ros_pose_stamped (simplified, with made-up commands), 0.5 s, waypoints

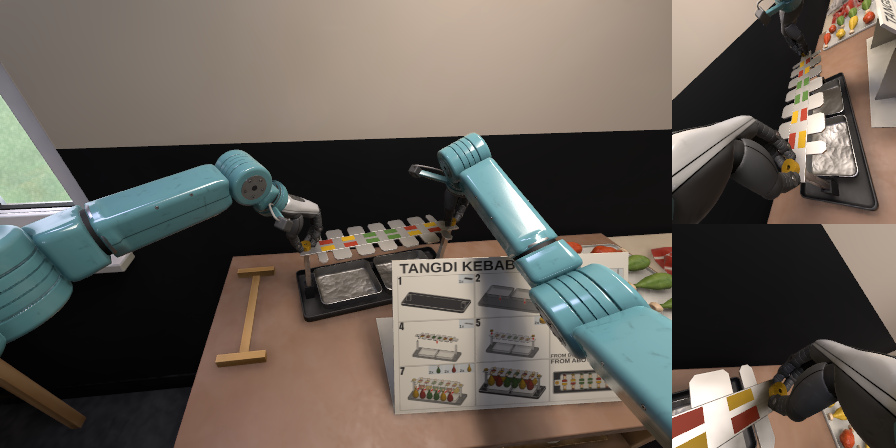R 663 -347 179, 0 0 -100, 68 -74 0, 15, tips 15 33 124, 24 63 125, 6 63 125. L 607 13 180, 0 1 -100, -72 70 1, 15, tips 15 -31 124, 25 -61 125, 6 -62 125. Base. Head -6 36. Camera 153 -9 563, 80 -8 -59, -10 -99 0
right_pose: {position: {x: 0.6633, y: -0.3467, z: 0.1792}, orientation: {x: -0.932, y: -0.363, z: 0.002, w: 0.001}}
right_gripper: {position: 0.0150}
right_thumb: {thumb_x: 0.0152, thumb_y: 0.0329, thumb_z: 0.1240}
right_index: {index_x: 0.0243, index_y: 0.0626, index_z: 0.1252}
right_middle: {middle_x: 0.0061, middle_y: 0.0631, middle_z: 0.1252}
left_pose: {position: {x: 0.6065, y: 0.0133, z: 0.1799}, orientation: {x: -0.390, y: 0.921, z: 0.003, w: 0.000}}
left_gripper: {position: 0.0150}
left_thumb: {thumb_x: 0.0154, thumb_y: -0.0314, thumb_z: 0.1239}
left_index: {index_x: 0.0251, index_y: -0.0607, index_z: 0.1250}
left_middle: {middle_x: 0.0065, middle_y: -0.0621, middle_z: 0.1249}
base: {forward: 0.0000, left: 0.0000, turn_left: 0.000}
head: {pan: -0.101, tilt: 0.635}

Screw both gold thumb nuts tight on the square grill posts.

right_pose: {position: {x: 0.6631, y: -0.3475, z: 0.1793}, orientation: {x: -0.995, y: -0.097, z: 0.003, w: -0.002}}
right_gripper: {position: 0.0212}
right_thumb: {thumb_x: 0.0152, thumb_y: 0.0294, thumb_z: 0.1240}
right_index: {index_x: 0.0244, index_y: 0.0663, index_z: 0.1251}
right_middle: {middle_x: 0.0062, middle_y: 0.0667, middle_z: 0.1253}
left_pose: {position: {x: 0.6077, y: 0.0130, z: 0.1804}, orientation: {x: -0.124, y: 0.992, z: -0.001, w: 0.000}}
left_gripper: {position: 0.0213}
left_thumb: {thumb_x: 0.0157, thumb_y: -0.0276, thumb_z: 0.1242}
left_index: {index_x: 0.0252, index_y: -0.0641, index_z: 0.1254}
left_middle: {middle_x: 0.0063, middle_y: -0.0656, middle_z: 0.1252}
